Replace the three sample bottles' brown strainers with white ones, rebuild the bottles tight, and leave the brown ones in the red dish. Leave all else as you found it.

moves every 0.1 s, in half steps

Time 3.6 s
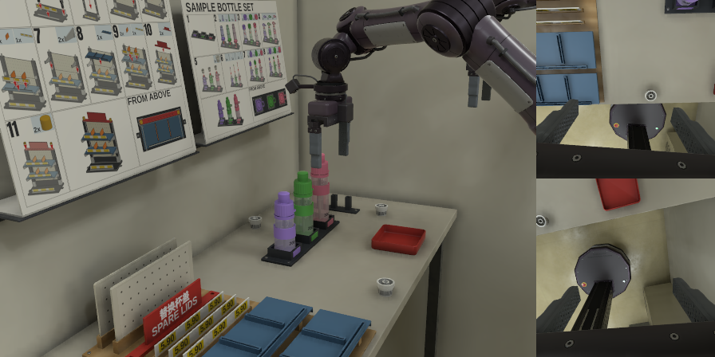C517 R628558593500600500556500583110e704493584 L531577538500600500556500583110e573505474

R503498497 L503498497
R503494497 L503494497
R501484499e493484502 L501484496e499488507
R500470497e494468503 L501470496e497472506
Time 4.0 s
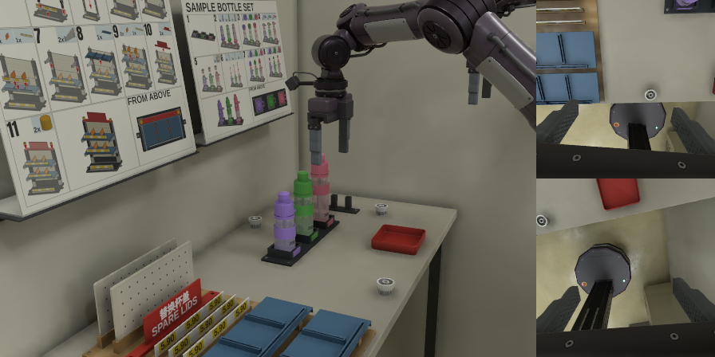C517 R628555593500600500556500583110e704492584 L531575538500600500556500583110e574504474

R501456496e493456502 L503458497e499462507
R503446497e491452495 L503448497e505458510
R503448497e491454495 L501448499e505458510
R501454499e493456499 L500454497e502462510
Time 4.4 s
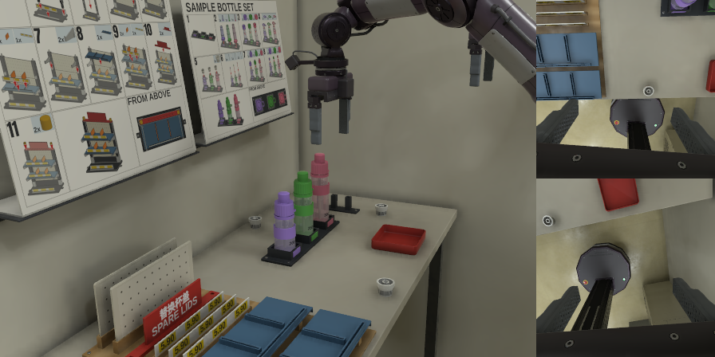C517 R628546593500600500556500583110e704482583 L531565538500600500556500583110e574494474

R500458497e493458502 L501460496e499464507
R500462497e493460502 L503462497e497464506
R503462497e493460502 L501460499e499464507
R503460497e494460503 L503460497e499462507
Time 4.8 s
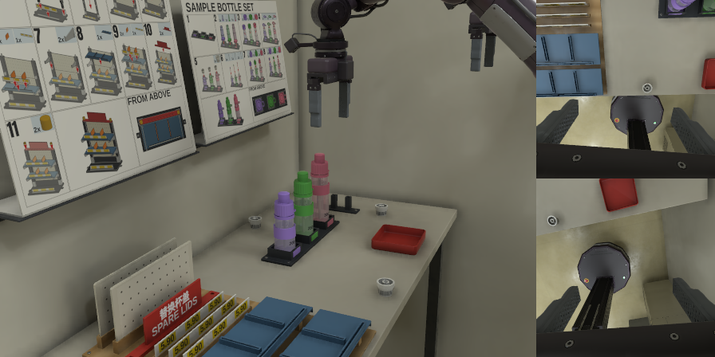C517 R628536593500600500556500583110e704473583 L531555538500600500556500583110e574486474

R503458497e493458502 L503460497e500462506
R503460497e494460503 L501462496e497464506
R500470497e495464509 L501470496e494466503
R500486497e495478509 L503484497e494482503
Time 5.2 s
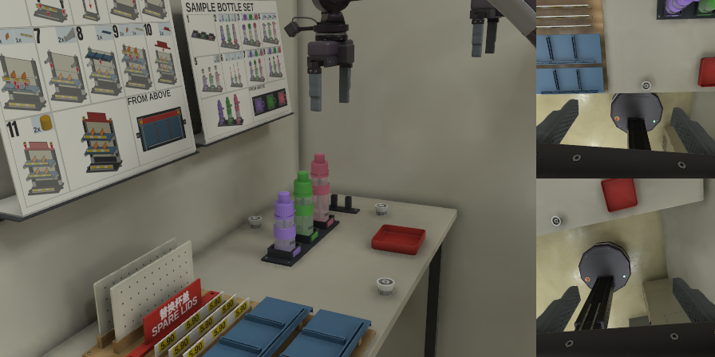C517 R628529593500600500556500583110e704464583 L531548538500600500556500583110e574477474

hold
hold
hold
hold
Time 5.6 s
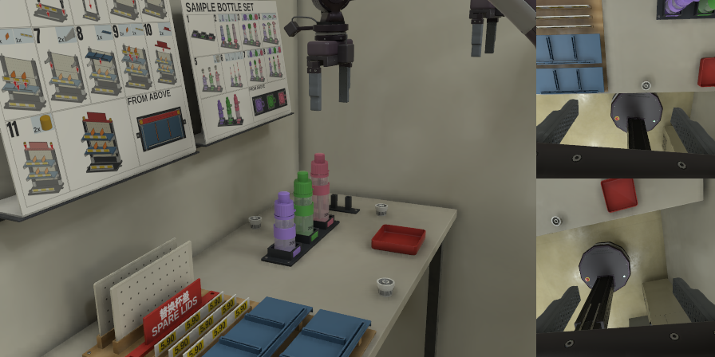C517 R627529593500600500556500583110e704464584 L531548538500600500556500583110e573476474

hold
B503501499
B509502498
R499498499 B516504497
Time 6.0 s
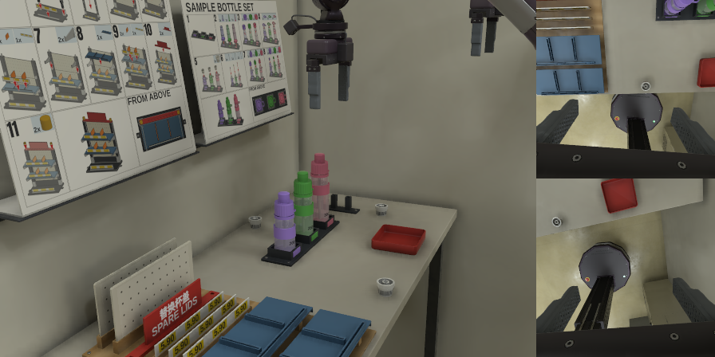C517 R627528594500600500556500583110e703464584 L530547539500600500556500583110e572476474

L494504500 B524505495
B531507494
B537508493
B541509491
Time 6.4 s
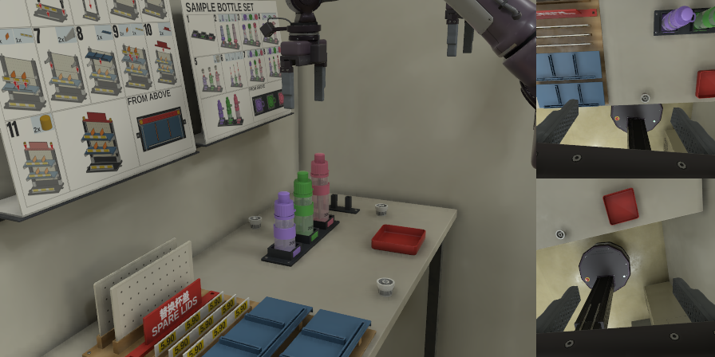C517 R616529600500600500558500582110e691463589 L518548547500600500558500582110e559477482

B544509490
B546510490
B546510491
B545510491
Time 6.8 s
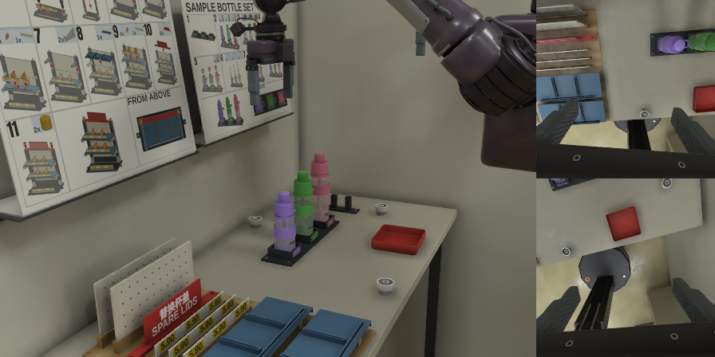C517 R598528610500600500560500580110e676463596 L499548560500600500560500580110e540476492

B542509491
B539508492
B534507493
B528506494
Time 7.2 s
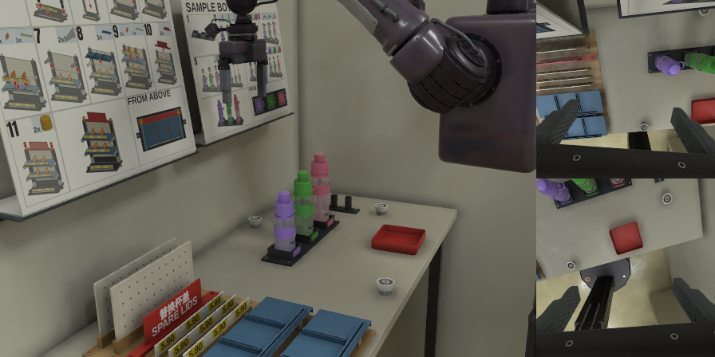C517 R585529619500600500562500578110e662463602 L484548571500600500562500578110e524476502

B520505496
B513503497
hold
hold
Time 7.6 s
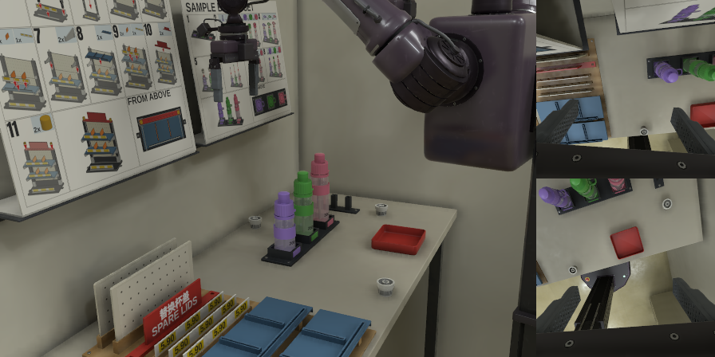C517 R582528621500600500563500578110e658464604 L481548574500600500563500578110e518476505

hold
hold
hold
hold
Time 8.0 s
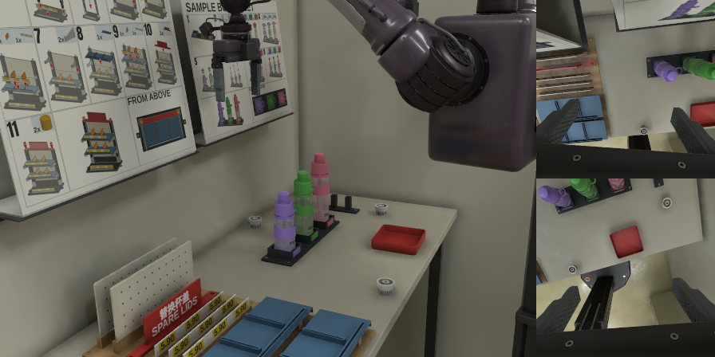C517 R582528621500600500563500578110e657463605 L482548574500600500563500578110e518476506

hold
hold
hold
hold
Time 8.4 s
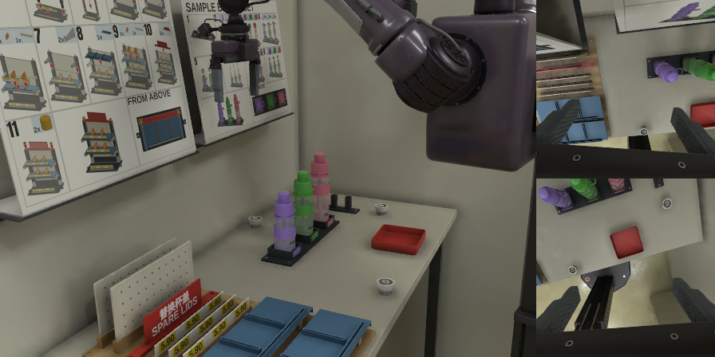C517 R582528621500600500563500578110e657463604 L481548574500600500563500578110e518476506

R499506499495500509460e513510512 L506510479500498500460e495498485
R493514502491500519460e533526523 L509522459500498500460e489494459
R489520503487500526460e549546541 L511532442500496500460e480500440
R489522503484500532500 L514534433e474508431
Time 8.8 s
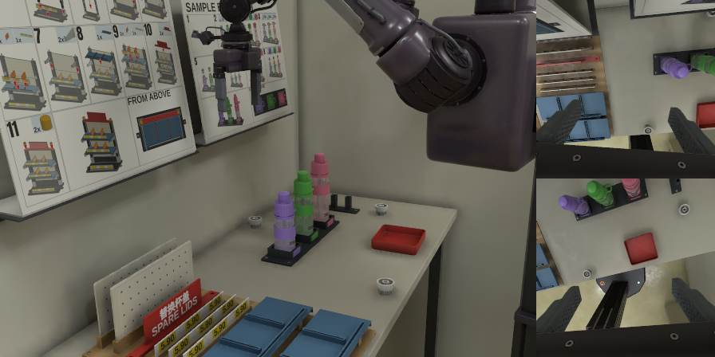C517 R580532622485599491562516577101e665469609 L483554564500600500561500579096e515475497

R487524505483500533460 L512530440500496500460e478510441
R487526505483500533471 L510522457501498501460e488508461
R487526507483500533500 L506512479500498500460
R488528510483500533500 L501502493500500500460
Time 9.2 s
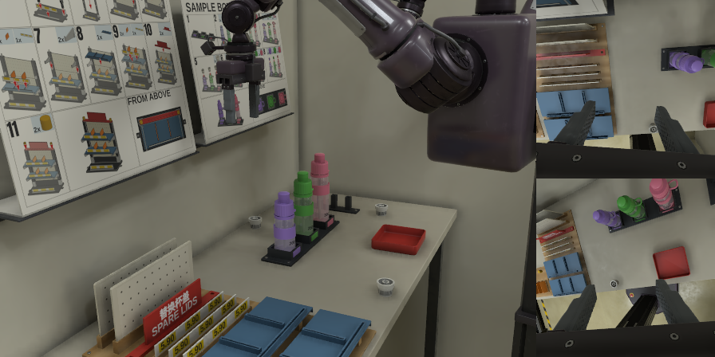C517 R577538623461590478554541573068e677489621 L485558557500600500560500580068e512477486

R486532512484500532500 L500498500500500500460
R486532512484500532500 L501498499500500500468
R486536512483500533500
R483540512483500533500
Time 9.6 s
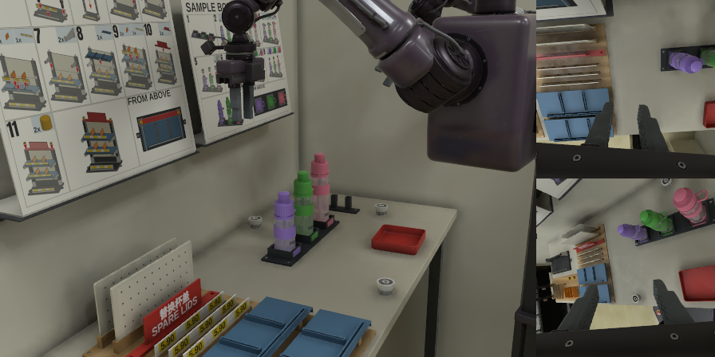C517 R573546627441574467541563566064e683518630 L485558557500600500560500580028e512477486

R482548513482498530500e483660509
R481556518482498530500e495622485
R477572525484500529500e513576471
R471580531487502526500
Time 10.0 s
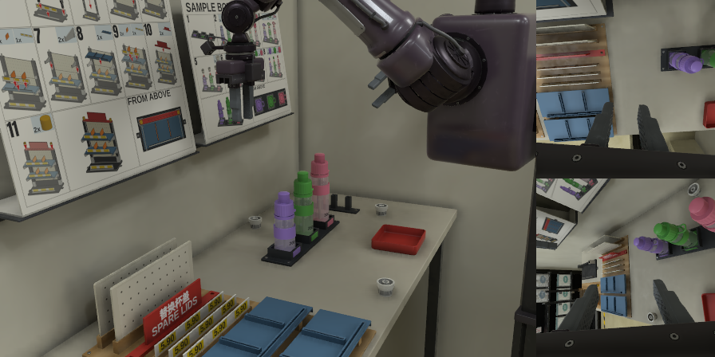C517 R568560632427554458525578557064e681547628 L484558557500600500560500580028e512476486

R461574529492502517500
R451564525497500509500
R450544518
R452516510503502497500
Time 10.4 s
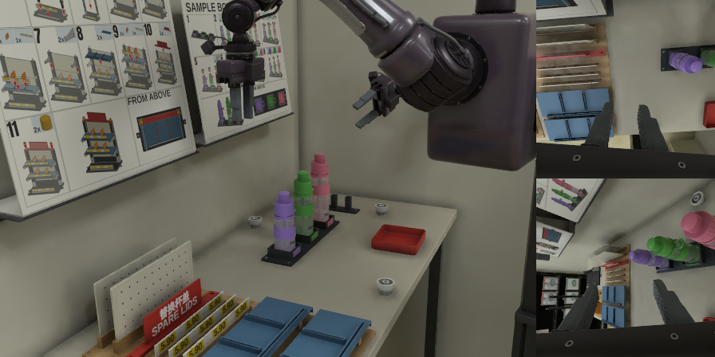C517 R558573638424548457520581555064e679545630 L484558557500600500560500580028e512476486

R455496501504502496500
R456492497504500496500
R450486489505500491500
R437470482509500484500
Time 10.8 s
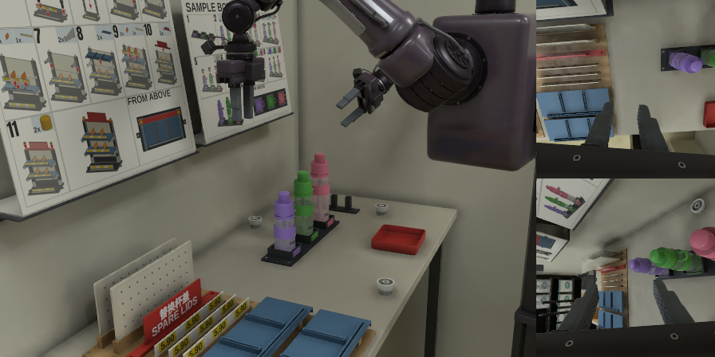C517 R547571637426554459525578558064e667549635 L485557557499600500560500580028e512476486

R427466472512500478500
R420482457516500474500e379480535
R419502449518500470500e385456529
R433522448519500468500e392448519
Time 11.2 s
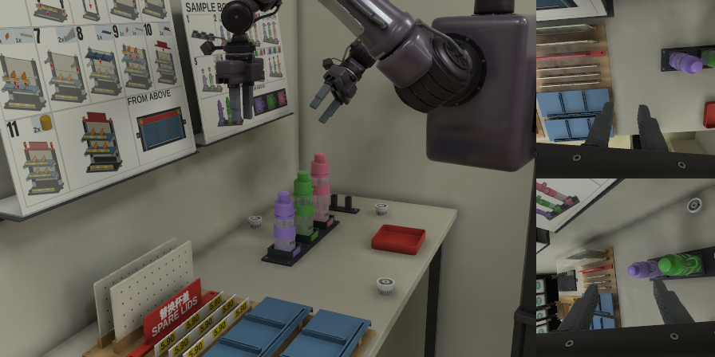C517 R529569629440572466539564566064e642546642 L484558557500600500560500580028e512477486

R446540446519500468500e398446509
R457552449519500468500e402448499
R463558452519500468500e405446490
R468562453519500468500e402440482
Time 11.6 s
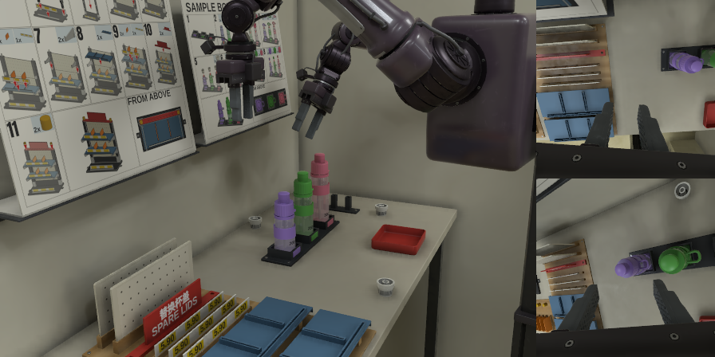C517 R519581618460589477552543574064e621534643 L484558557499600500560500580028e512476486

R472564454519500468500e400442472
R473566453519500468500e394448458
R473568453519500468500e386454440
R473570450519500468500e385454421 L503500497
